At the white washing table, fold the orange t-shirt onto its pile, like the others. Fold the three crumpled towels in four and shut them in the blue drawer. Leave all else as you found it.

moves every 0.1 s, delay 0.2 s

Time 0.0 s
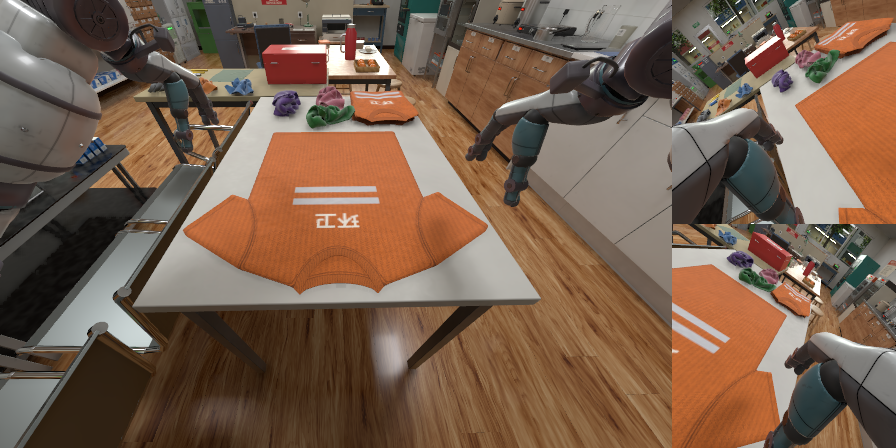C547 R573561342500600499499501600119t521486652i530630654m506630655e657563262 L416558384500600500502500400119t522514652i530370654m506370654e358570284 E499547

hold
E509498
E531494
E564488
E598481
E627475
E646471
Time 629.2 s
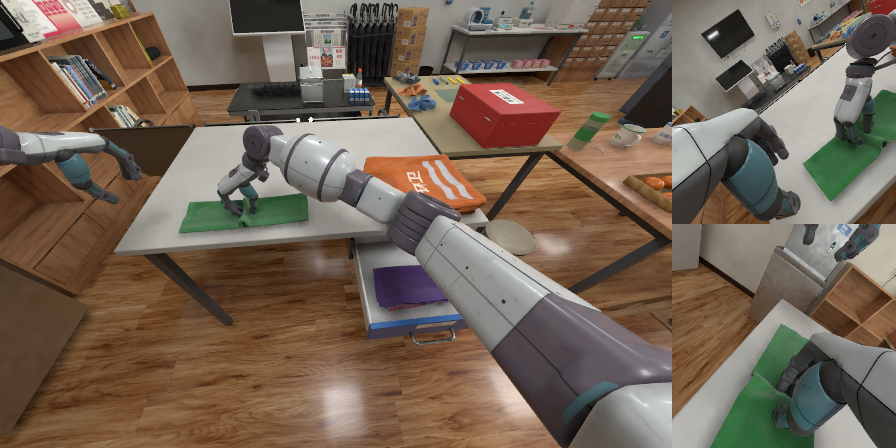C549 R423631381500600500401500490020t521536654i530577655m506577655e543587328 L371583355502599514489514402053t521479654i530405655m506405654e328541215 E494549

Rt500506500m500495500
Rt500502500i500493500m500495500
Rt500501499i500499499m500495500
Rm500494500
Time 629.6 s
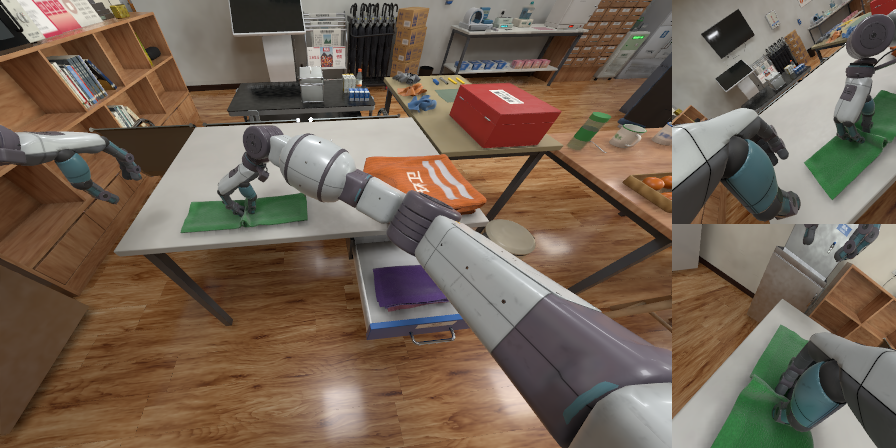C549 R423631381500600500401500490012t521540654i530571655m506572655e543587328 L371583355502599514489514402053t521479654i530405655m506405654e328541215 E494549

Rm500494499
Rm500497499
Rt501513497i500493498m500497498
R501504500t502522493i500487495m500494496
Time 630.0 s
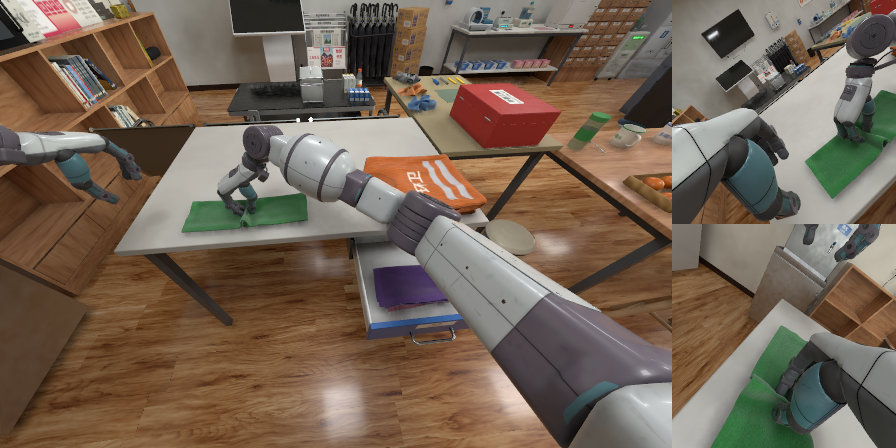C549 R423631381500600500401500490010t521538654i530570654m506567655e543587328 L371583355502599514489514402053t521479654i530405655m506405654e328541215 E494549

Rt503530489i500482493m501491495
hold
Rt503526490i499484494
R500504500
Rt502526490
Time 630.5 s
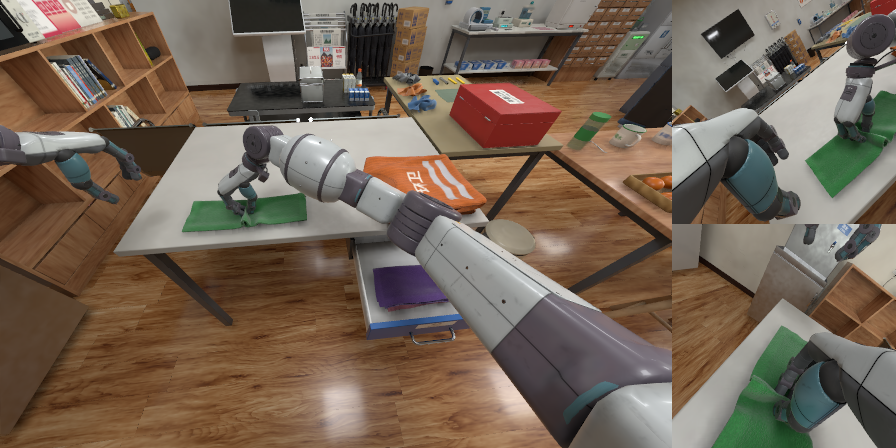C549 R424631381500600500401500490004t522543653i530568654m506567654e543587328 L371583355502599514489514402053t521479654i530405655m506405654e328541215 E494549

Rt503527490
Ri499484493m500491496
R500505500
hold
R500504501t503527490
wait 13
R500499501
R500496501
R500490501
R501484500
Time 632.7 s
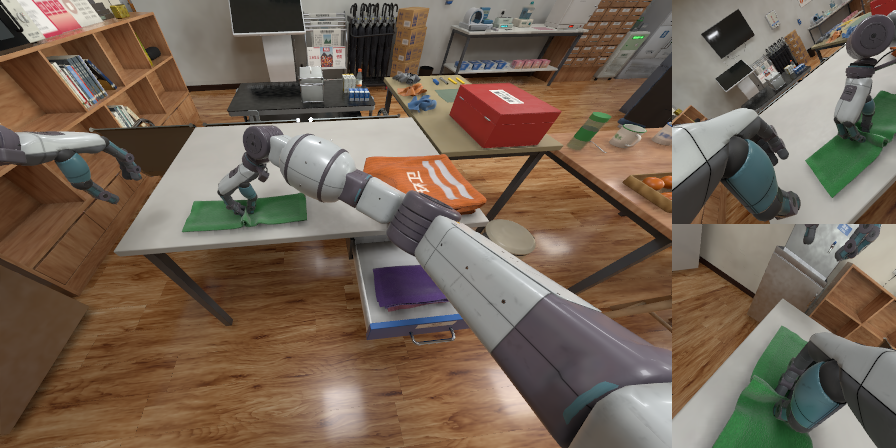C549 R423631381500600500401500490004t521543653i530567654m506567654e543587328 L371583355502599514489514402053t521479654i530405655m506405654e328541215 E494549

R501477500
R500475499
R499473500
R500473500499501500500
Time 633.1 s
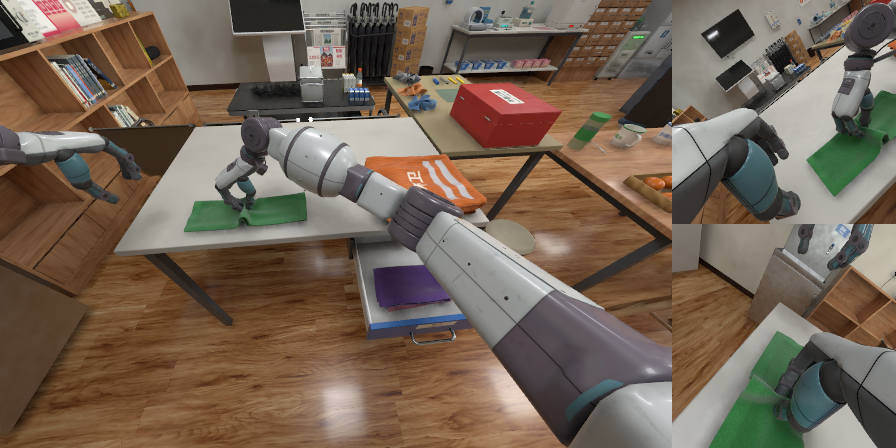C549 R424625381500600500401500490004t521543653i530568654m506566654e543585329 L371583355502599514489514402053t521479654i530405655m506405654e328541215 E494549

R500473500
R501474500
R500473500e501484506
R500473500
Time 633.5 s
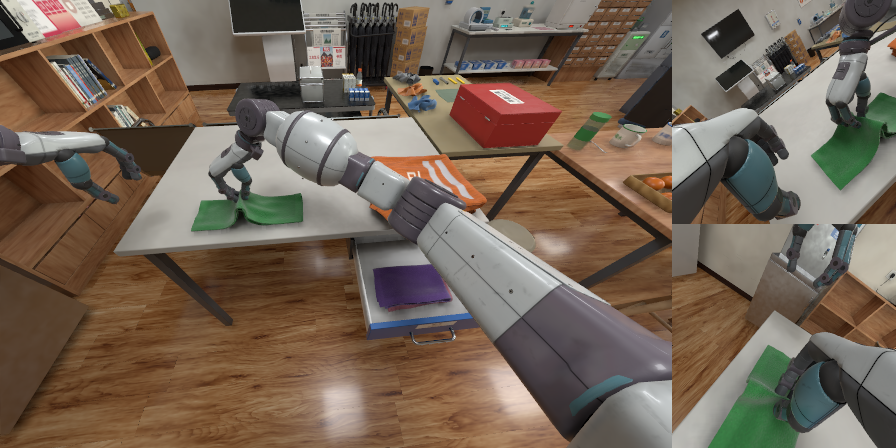C549 R424614381500600499400500491004t521543653i530568654m506566654e543581331 L371583355502599514489514402053t521479654i530405655m506405654e328541215 E494549

R500473500
R500473500
R501473500
R501472500
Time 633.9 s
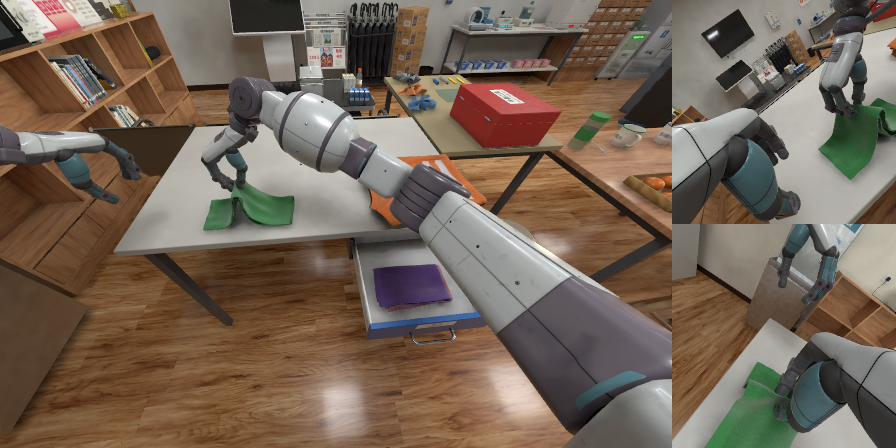C549 R424603381500600500400500491004t521543653i530568654m506566654e543574333 L371583355502599514489514402053t521479654i530405655m506405654e328541215 E494549

R502472499
R502472498
R504472497
R505473497e505485504
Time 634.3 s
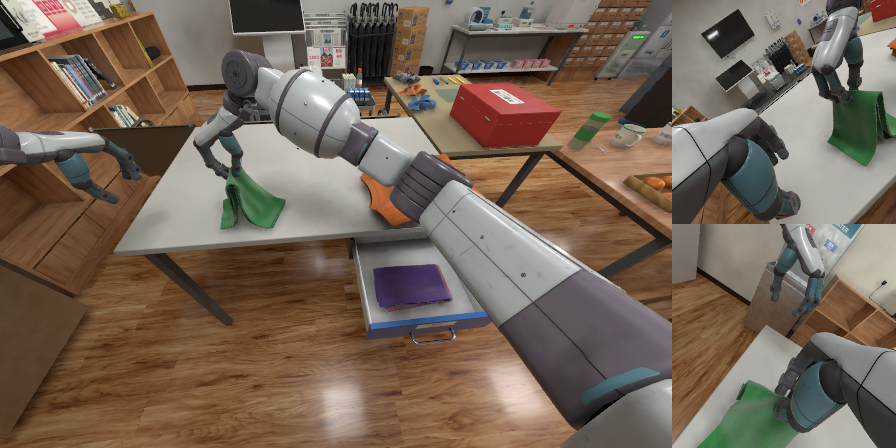C549 R424592381500600499400500491004t521543653i530568654m506566654e543569335 L371583355502599514489514402053t521479654i530405655m506405654e328541215 E494549

R506477496
R507479495
R510482492
R513484489
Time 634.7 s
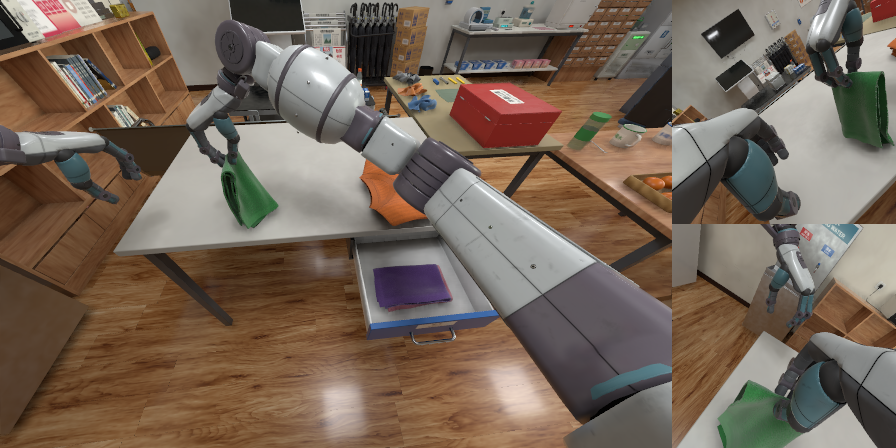C549 R426581380500600500400500491004t521543653i530568654m506566654e544564336 L371583355502599514489514402053t521479654i530405655m506405654e328541215 E494549

R516487487
R516490487
R513494489
R510496492
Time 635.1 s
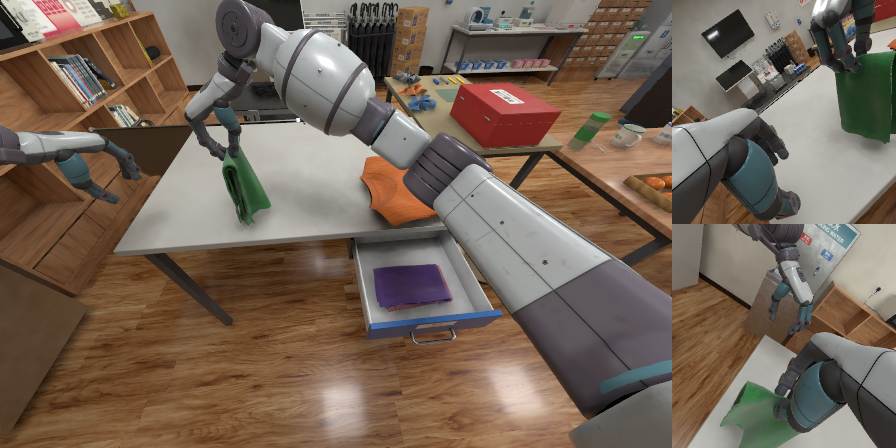C549 R431574375500600500400500491004t521543653i530568654m506566654e550563337 L371583355502599514489514402053t521479654i530405655m506405654e328541215 E494549

hold
hold
hold
R500500500
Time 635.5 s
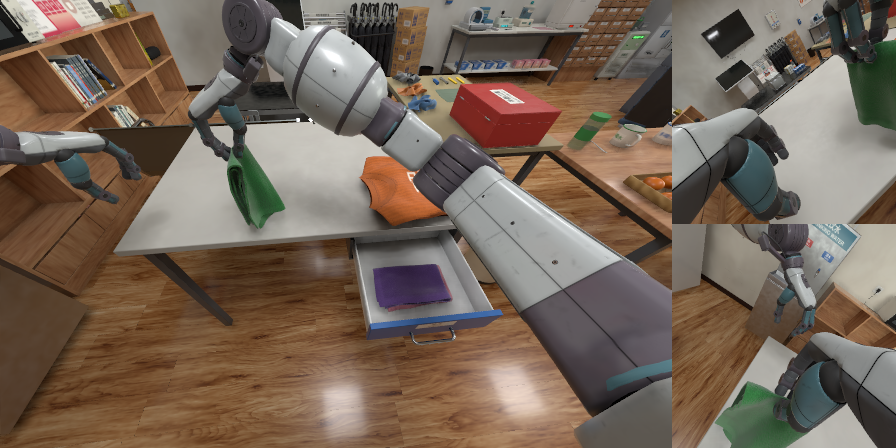C549 R435572372500600500400500491004t521543653i530568654m506566654e554563337 L371583355502599514489514402053t521479654i530405655m506405654e328541215 E494549

hold
hold
hold
hold
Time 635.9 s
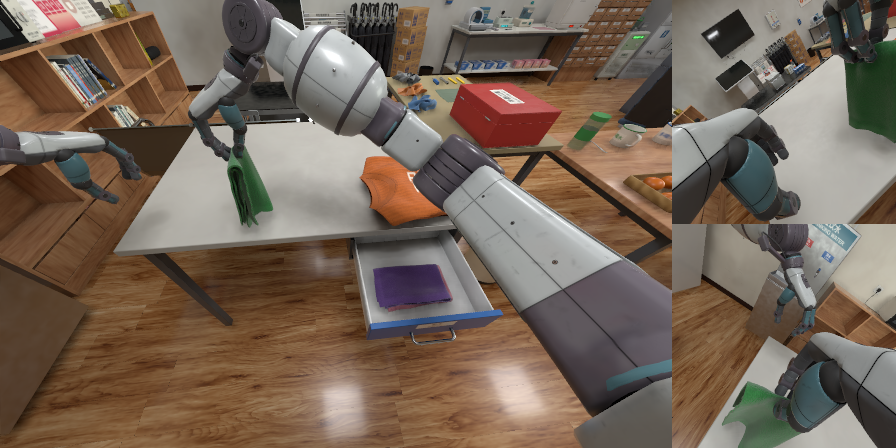C549 R435573372500600499400500491004t521543653i530568654m506566654e554563337 L371583355502599514489514402053t521479654i530405655m506405654e328541215 E494549

hold
hold
hold
hold
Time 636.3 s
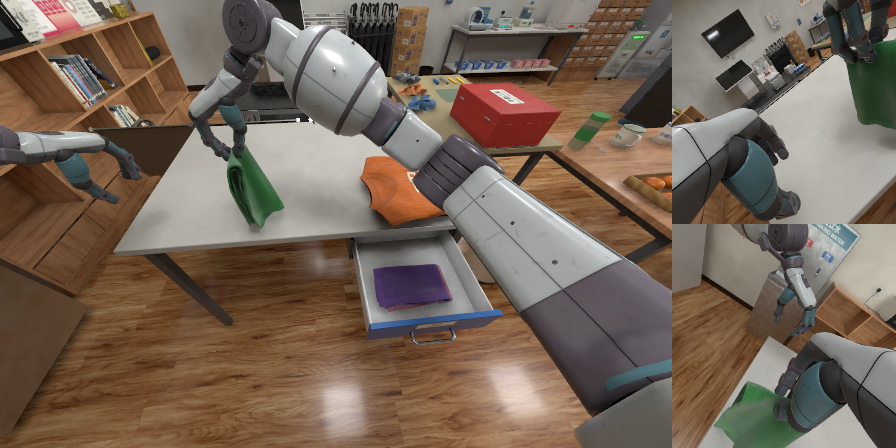C549 R435573372500600499400500491004t521543653i530568654m506566654e554563337 L371583355502599514489514402053t521479654i530405655m506405654e328541215 E494549

hold
hold
hold
hold
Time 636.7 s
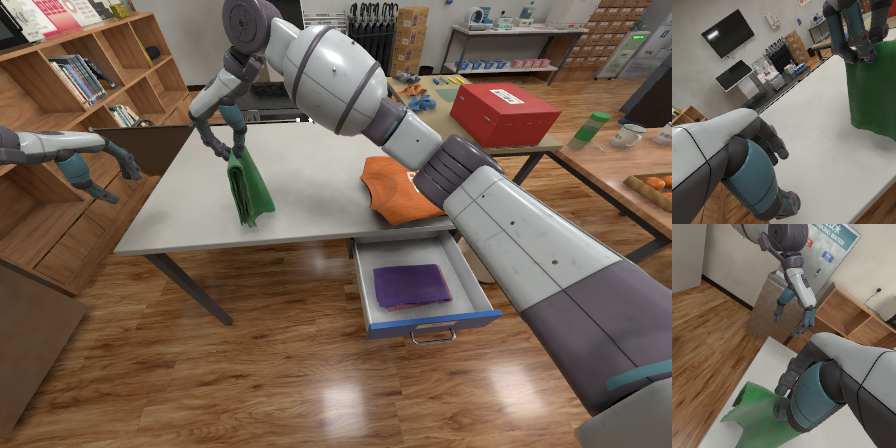C549 R435573372500600499400500491004t521543653i530568654m506566654e554563337 L371583355502599514489514402053t521479654i530405655m506405654e328541215 E494549

hold
R502500497
R505499493
R509499489
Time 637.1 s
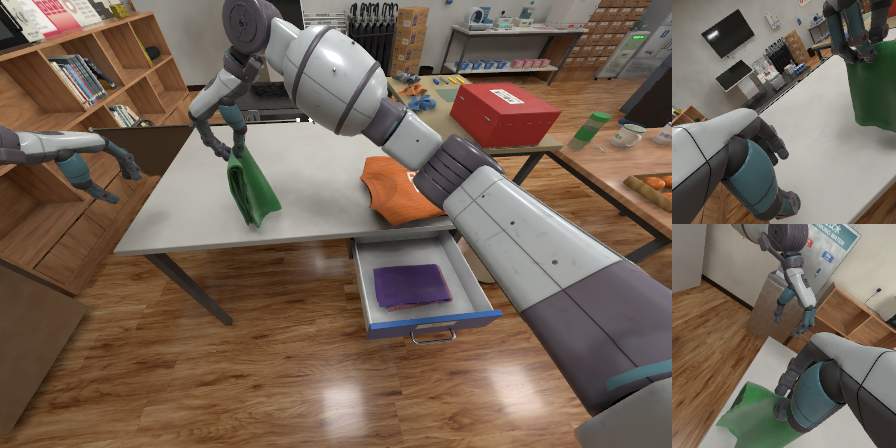C549 R435573372500600499400500491004t521543653i530568654m506566654e554563337 L371583355502599514489514402053t521479654i530405655m506405654e328541215 E494549

R513498486
R515498483
R517498481
R518499480500500500500e522504497
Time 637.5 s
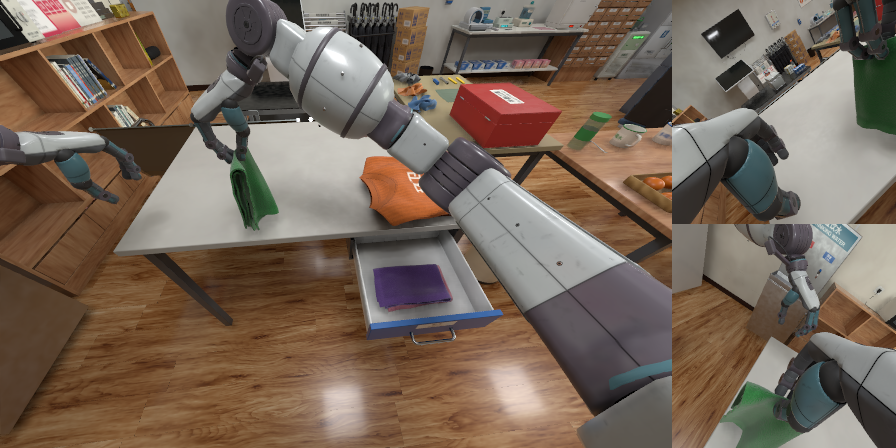C549 R438572368500600500400500491004t521543653i530568654m506566654e558565336 L371583355502599514489514402053t521479654i530405655m506405654e328541215 E494549

R518500480e523503497
R519499481
R519500481
R519499482
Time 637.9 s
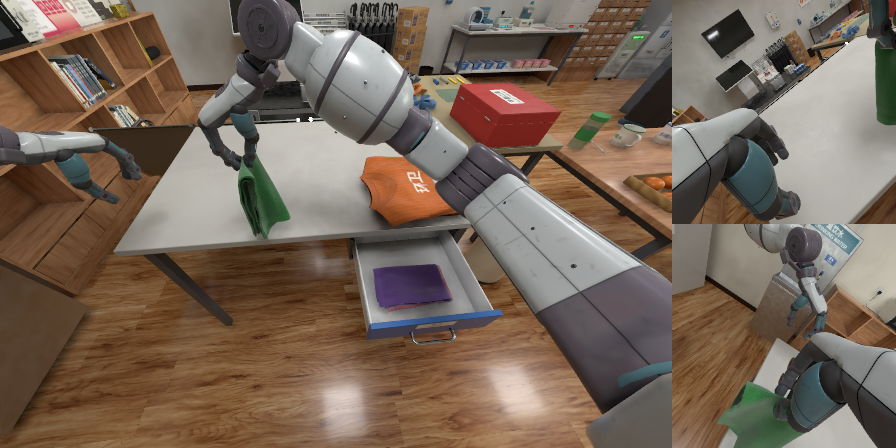C549 R445572360500600500400500491004t521543653i530568654m506566654e567567335 L371583355502599514489514402053t521479654i530405655m506405654e328541215 E494549

R519500482500499500500
R519499482
R519500483
R519500483
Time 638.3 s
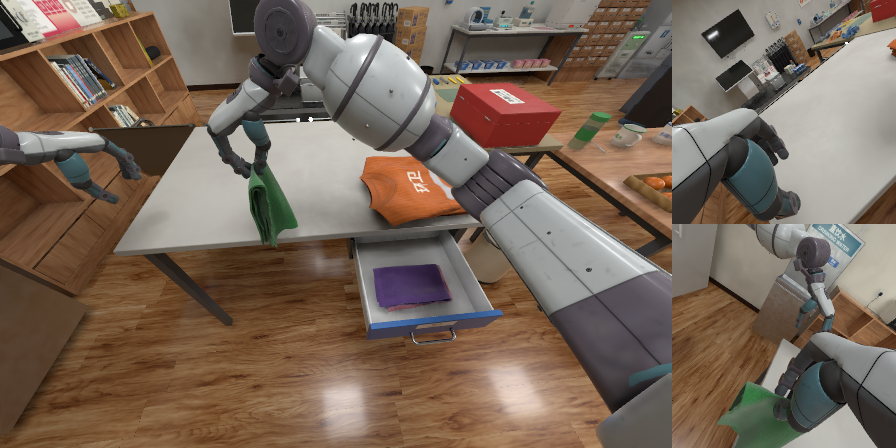C549 R453571353499600501400499491004t521543653i530568654m506566654e575569333 L371583355502599514489514402053t521479654i530405655m506405654e328541215 E494549

R520500483
R520500483
R520501483
R521503483
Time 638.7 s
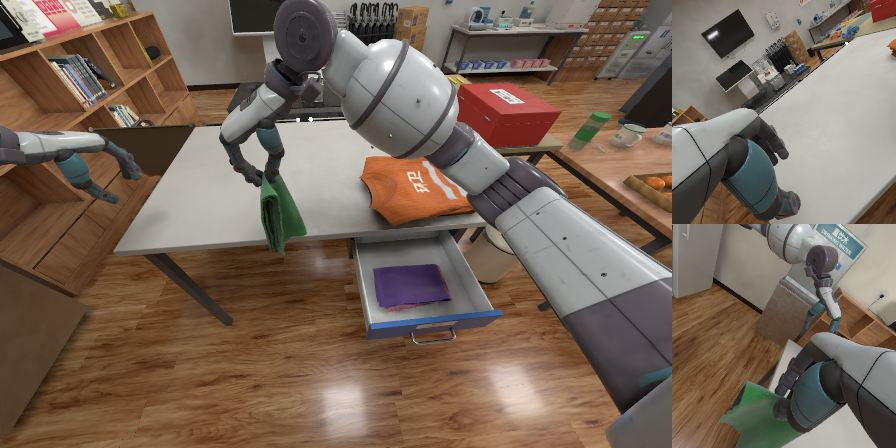C549 R461571346499600501400499490004t521543653i530568654m506566654e583571331 L371583355502599514489514402053t521479654i530405655m506405654e328541215 E494549

R521504482
R522505482
R522506482
R522507484
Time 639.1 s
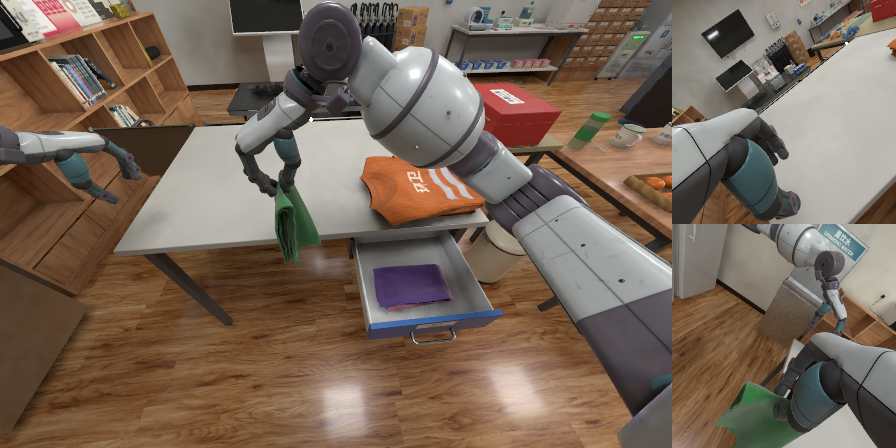C549 R470572339499600501400499490004t521543653i530568654m506566654e591573327 L371583355502599514489514402053t521479654i530405655m506405654e328541215 E494549

R522507485
R521508488
R521509491
R521509494499500500500
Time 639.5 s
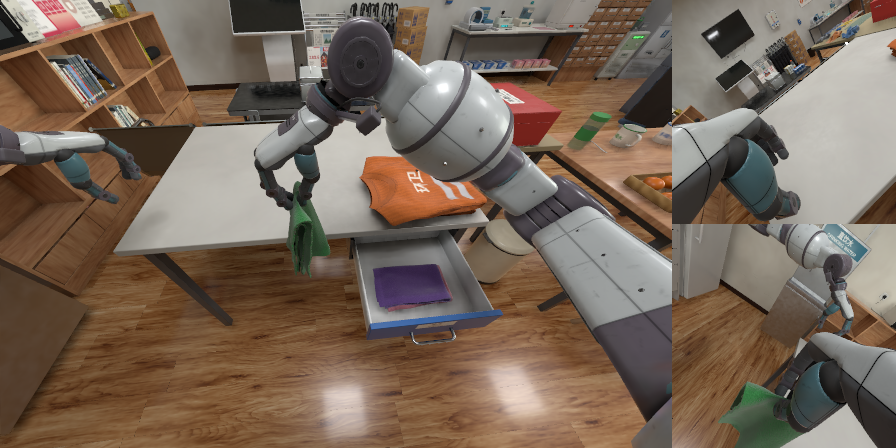C549 R479575332499600501400499490004t521543653i530568654m506566654e601576323 L371583355502599514489514402053t521479654i530405655m506405654e328541215 E494549

R520510496499500501500
R520512498500500503500e526506481
R520515498499500503500
R520516499499500504500
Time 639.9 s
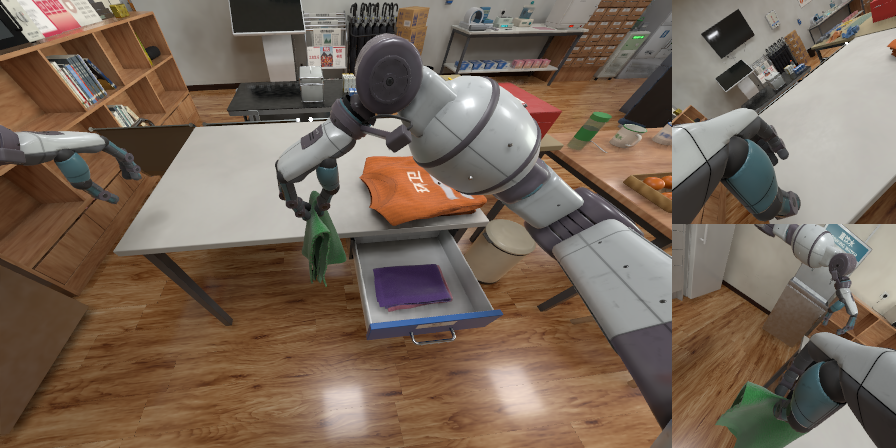C549 R487579329498600500400499490004t521543653i530568654m506566654e610579317 L371583355502599514489514402053t521479654i530405655m506405654e328541215 E494549

R519519500499500504500
R519520500500500504500
R517520500500500503500
R511513500
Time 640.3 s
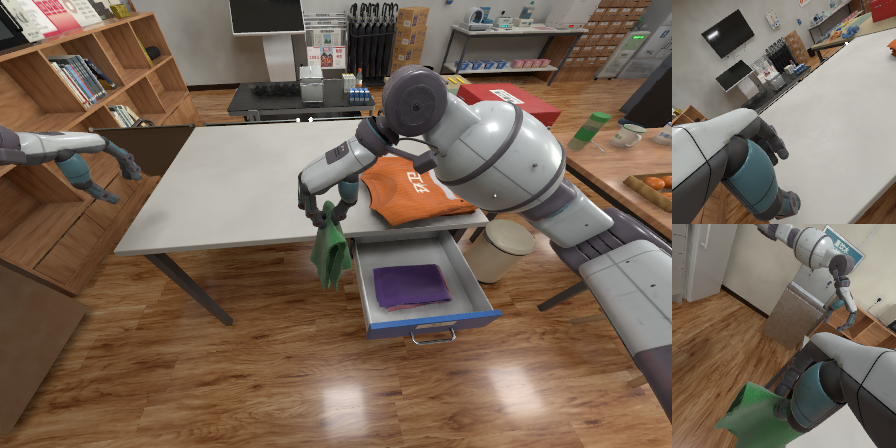C549 R495585328493600499401493490004t521543653i530568654m506567654e620583308 L371583355502599514489514402053t521479654i530405655m506405654e328541215 E494549

R505505500
hold
hold
hold
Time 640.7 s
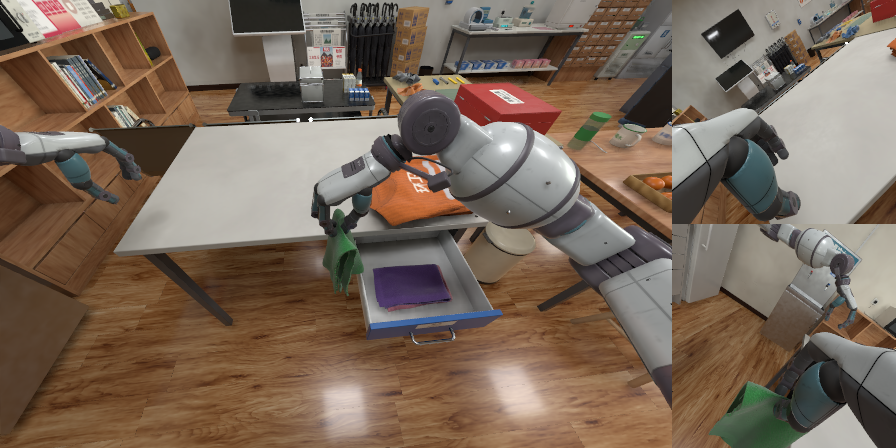C549 R499591328490600499401490490004t521543653i530568654m506567654e626585301 L371583355502599514489514402053t521479654i530405655m506405654e328541215 E494549

hold
hold
hold
R507508500500500502500
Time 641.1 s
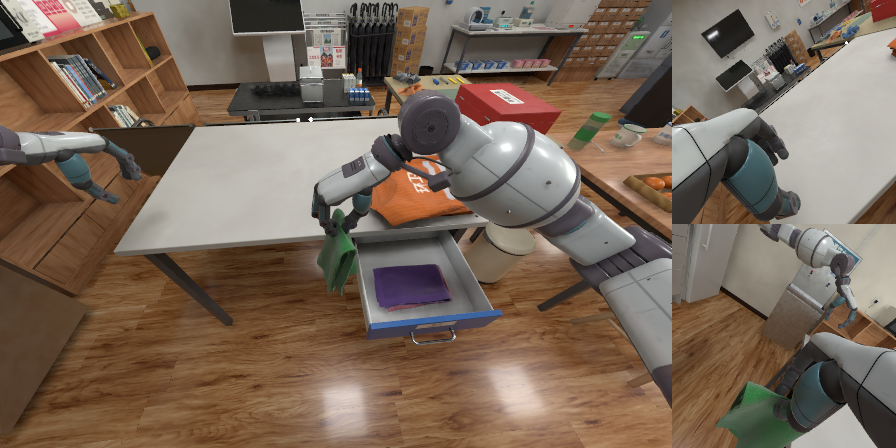C549 R500591328490600499401490490004t521543653i530568654m506567654e626585301 L371583355502599514489514402053t521479654i530405655m506405654e328541215 E494549

R515517501499500504500
R520522501499500505500
R521521501500500504500
R520520501500500504500
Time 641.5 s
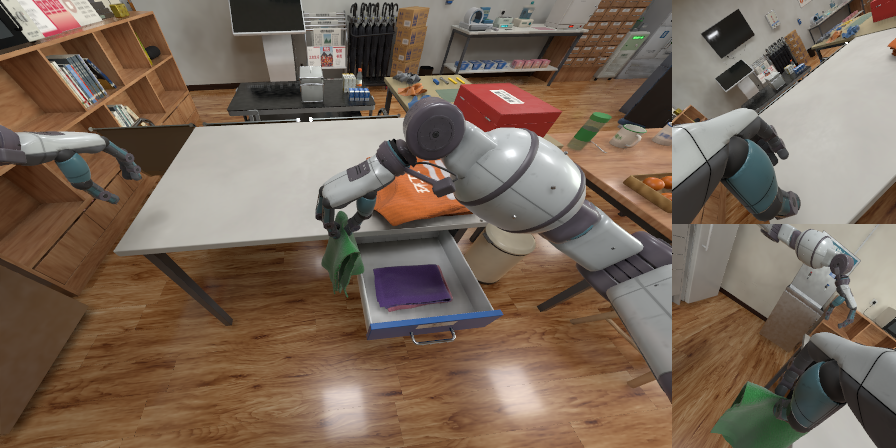C549 R502594328488599499401488490004t521543653i530568654m506567654e630587297 L371583355502599514489514402053t521479654i530405655m506405654e329541215 E494549

R520519501500500504500
R520518502499500503500
R521517502499500503500
R521517502500500503500
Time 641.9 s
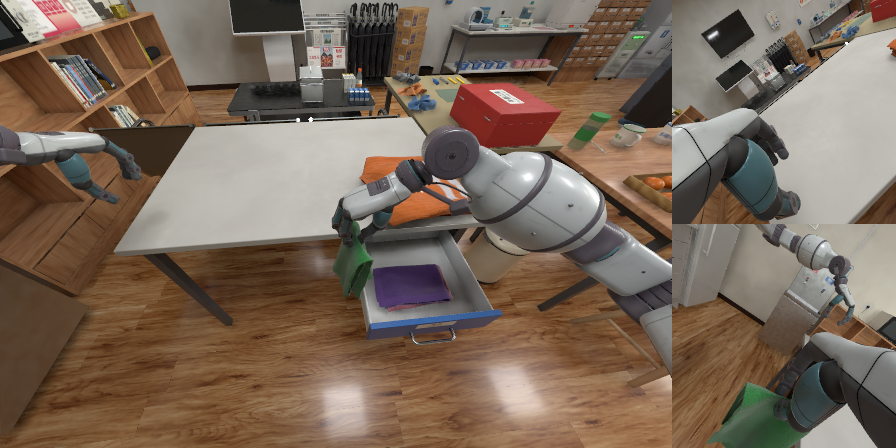C549 R510602329482598499402482490004t521543653i530568654m506567655e639589286 L371583355502599514489514402053t521479654i530405655m506405654e328541215 E494549

R521517502500500503500
R521516502500500503500
R522516502499500503500
R522516503500500503500e515493480
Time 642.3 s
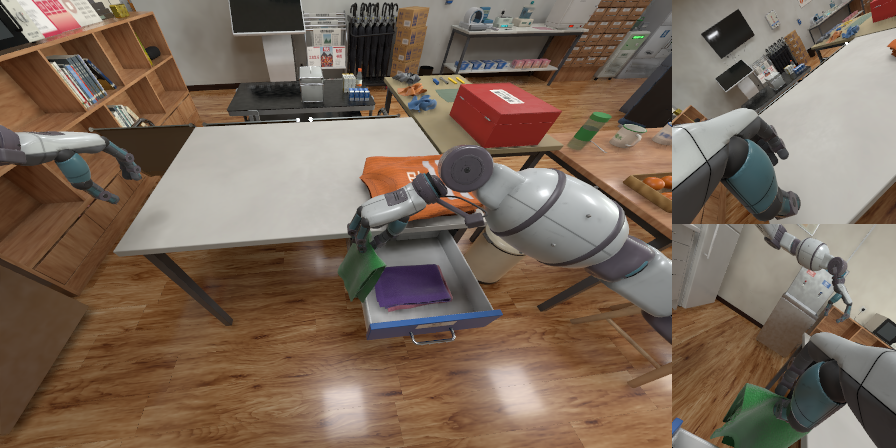C549 R518609330478597498403478491004t521543653i530568654m506567655e645588276 L371583355502599514489514402053t521479654i530405655m506405654e328541215 E494549

R522516503500500503500e514492481
R522515502500500503500
R523515502499500503500m501490495
R523514502499500503500
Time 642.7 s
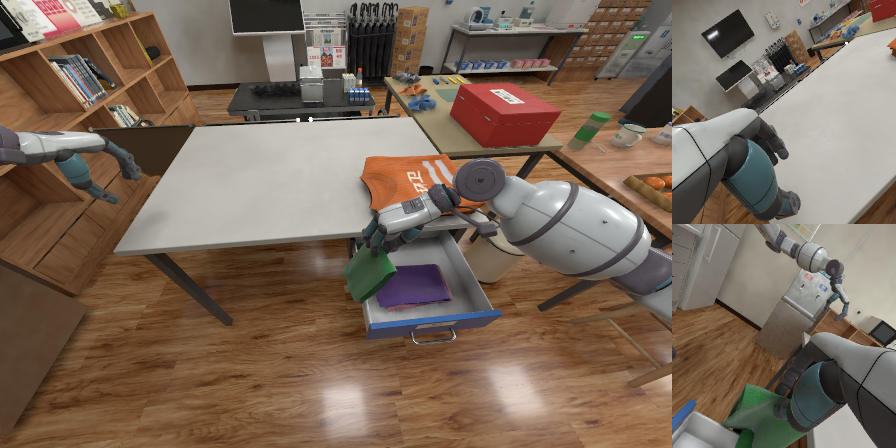C549 R527615331474596498404473491004t521544653i530568654m506567655e651586268 L371583355502599514489514402053t521479654i530405655m506405654e328541215 E494549

R523515502499500503500
R523514502500500502500
R523514502500500502500
R523512503
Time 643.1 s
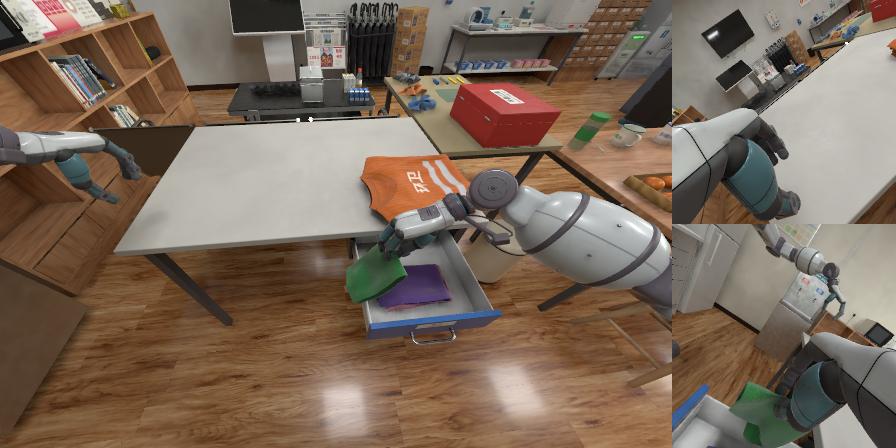C549 R536621332469595497405469491004t521544653i530568654m507567655e656584261 L371583355502599514489514402053t521479654i530405655m506405654e328541215 E494549

R523512503500500501500
R523512502500500501500
R524513502500500501500
R524512502499500502500e506492491
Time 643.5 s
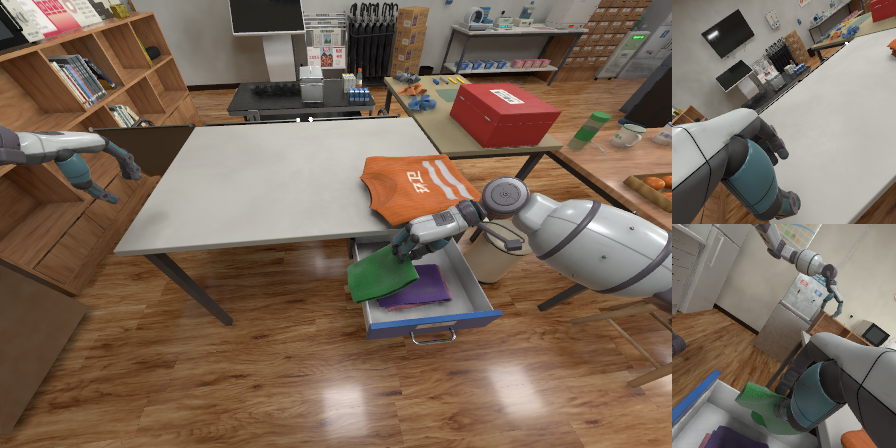C549 R545626333467594497406467491004t522544653i530569654m507567655e659581255 L371583355502599514489514402053t521479654i530405655m506405654e328541215 E494549

R523513502e505493492
R523514502e504495493
R522514503e503497493
R521515502e503497494
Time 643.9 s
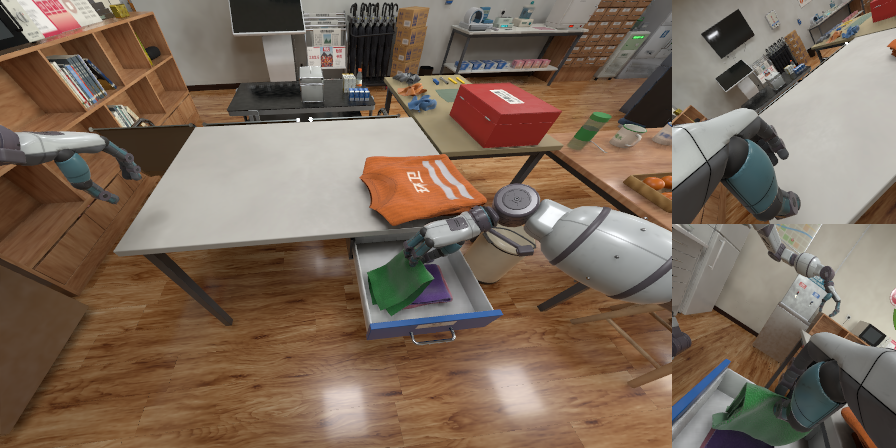C549 R555632333465593497407464491004t522544653i530569654m507567655e661579251 L371583355502599514489514402053t521479654i530405655m506405654e328541215 E494549

R521515503e502498495
R519515501e501499496
R516513502e501500496
R512510501e501500498
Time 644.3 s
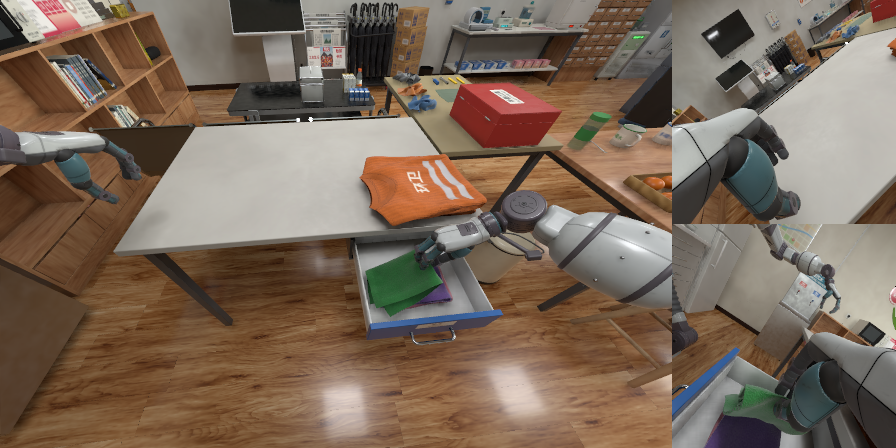C549 R564638334465593497407464491004t522544653i530569654m507567655e662578249 L371583355502599514489514402053t521479654i530405655m506405654e328541215 E494549

R509507501e501499499
hold
hold
hold
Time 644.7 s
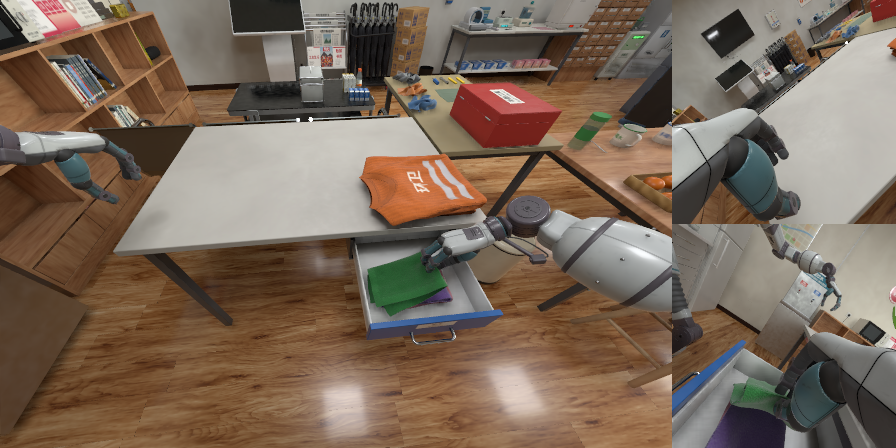C549 R569642335465593497407464491004t522544653i530569654m507567655e662577247 L371583355502599514489514402053t521479654i530405655m506405654e328541215 E494549

R500500500500500501500
hold
hold
hold
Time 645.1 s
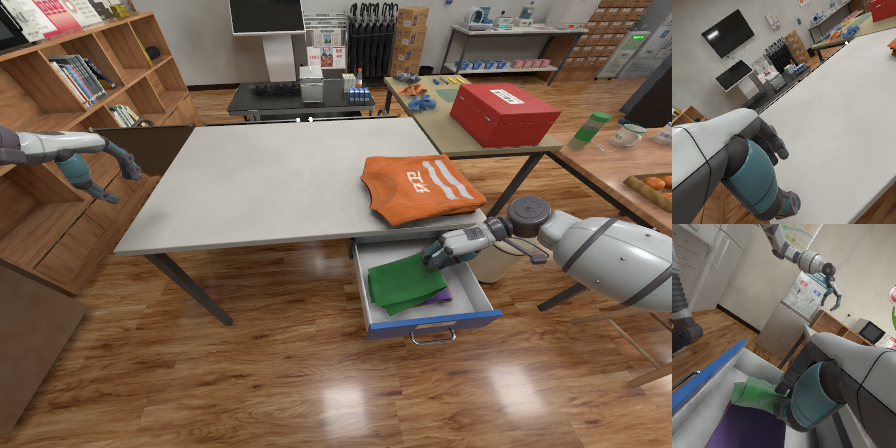C549 R570642335464593497407464491004t522544653i530569654m507567655e663577247 L371583355502599514489514402053t521479654i530405655m506405654e328541215 E494549

hold
R502502500
R504503500
R506505499
R507507499
R509509499
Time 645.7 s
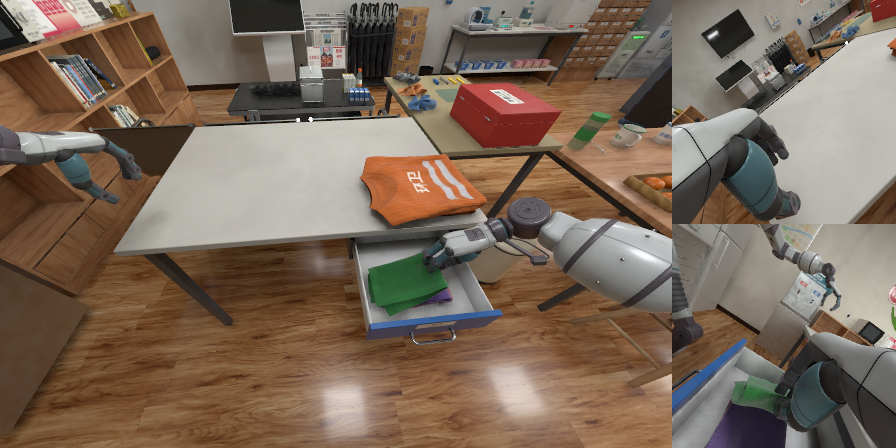C549 R571643335464593497407464491004t522544653i530569654m507567655e663578247 L371583355502599514489514402053t521479654i530405655m506405654e328541215 E494549

R510510499
R511511499
R511511499500499499500
R510511500
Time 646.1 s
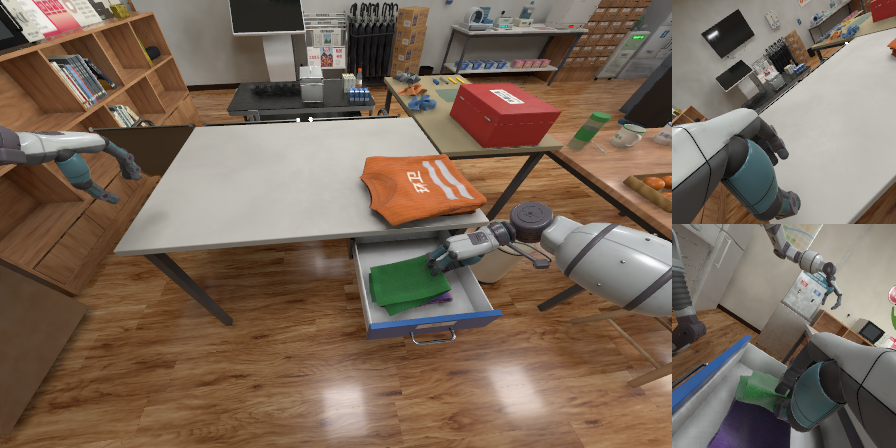C549 R574647334464593497407464491004t522544653i530569654m507567655e663578246 L371583355502599514489514402053t521479654i530405655m506405654e328541215 E494549

R510511500
R510512500
R510511499
R508511499
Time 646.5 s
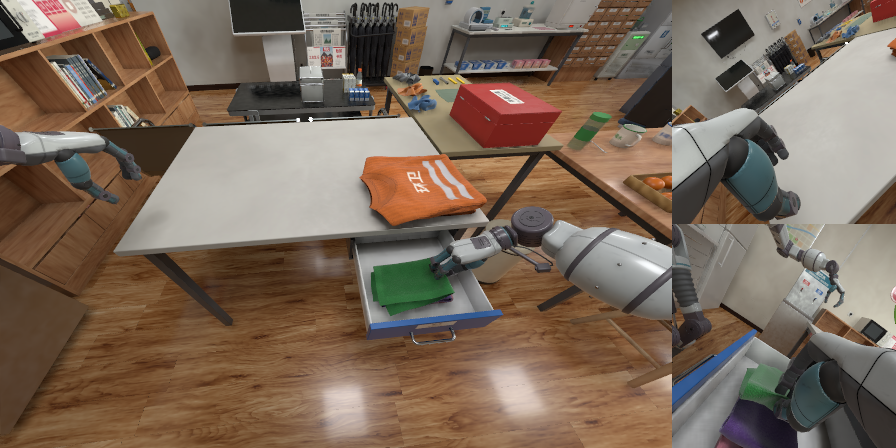C549 R578651334465593496407464490004t522544653i530569654m507567655e662579245 L371583355502599514489514402053t521479654i530405655m506405654e328541215 E494549

R507510499
R505508500
R504505501
hold
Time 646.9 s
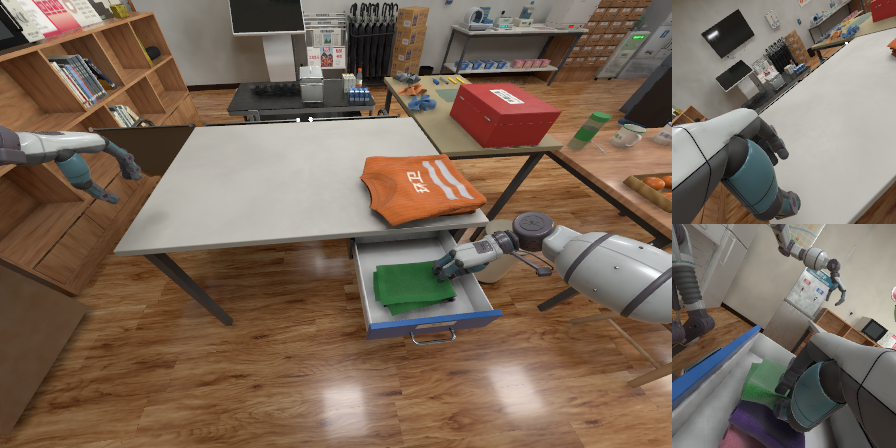C549 R582656334465593496407464490004t522544653i530569654m507567655e662580245 L371583355502599514489514402053t521479654i530405655m506405654e328541215 E494549

R501500500
hold
hold
R500500500
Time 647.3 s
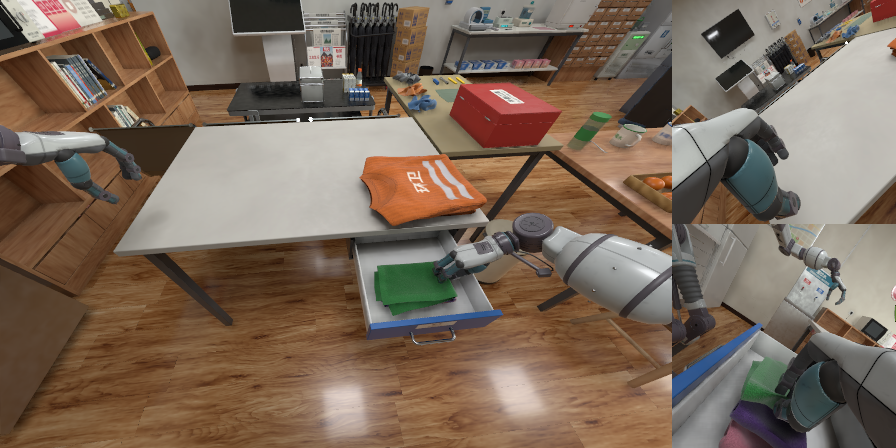C549 R582657334465594496407465490004t522544653i530569654m507567655e662581245 L371583355502599514489514402053t521479654i530405655m506405654e328541215 E494549

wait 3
Rt502521493i500487495m500494497
Rt501503498i500504499m499508499
Rt500483501i500515500m499521500
Rt499477501i499520500m500525500
Rt500475501i500523500m500520500
Rt500488500i500514500
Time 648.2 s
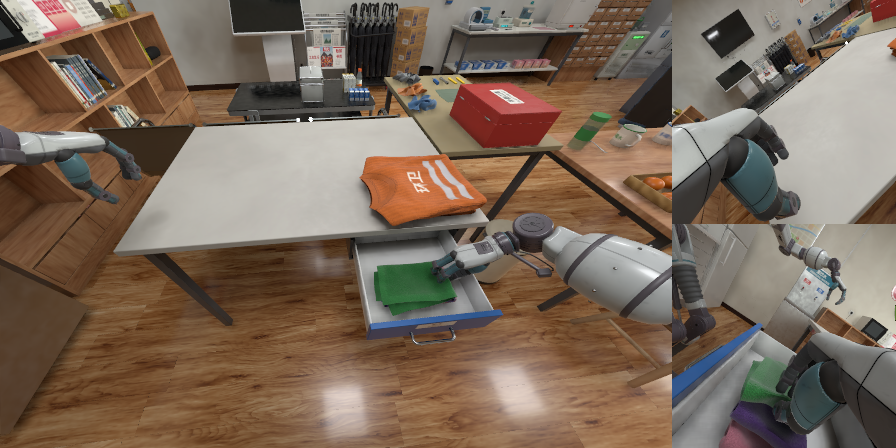C549 R582657334465594496407465490021t522537653i530577654m506580654e662581245 L371583355502599514489514402053t521479654i530405655m506405654e328541215 E494549

Rt500497500i500506500m500503500
hold
Rt500502500
hold
hold
